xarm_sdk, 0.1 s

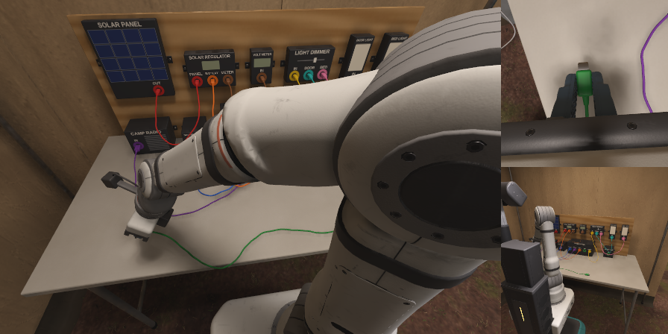R 308 362 80, 12 49 -87, 97 -25 -1, 17. Base. Head -8 44. Camera 5 138 550, 71 -10 -70, -14 -99 0
arm.set_servo_cartesian([308.3, 362.0, 80.4, -179.6, -30.0, 75.4])
arm.set_gripper_position(130)
base.move(0.0, 0.0, 0.0)
head.move(-8.1, 44.1)

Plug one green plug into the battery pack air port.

arm.set_servo_cartesian([334.5, 293.0, 85.3, -180.3, -29.7, 63.2])
arm.set_gripper_position(0)
base.move(-0.1, 0.0, 0.0)
